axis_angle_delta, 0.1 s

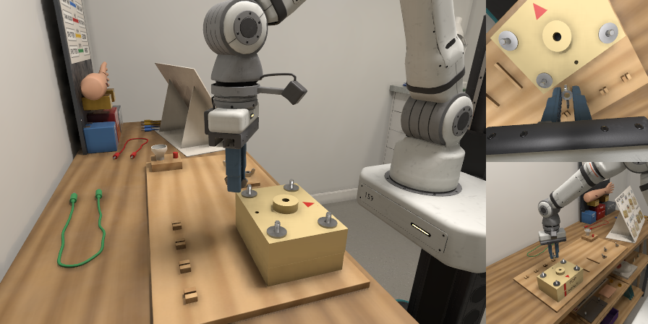R 557 86 125, 0 0 -100, 55 83 0, 16. Camera 692 520 328, -30 -89 -35, -95 32 0

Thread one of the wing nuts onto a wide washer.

position: -2.1 -1.8 0.3; rotation: 0.00 0.00 -1.00 21.5; gripper: 0.8
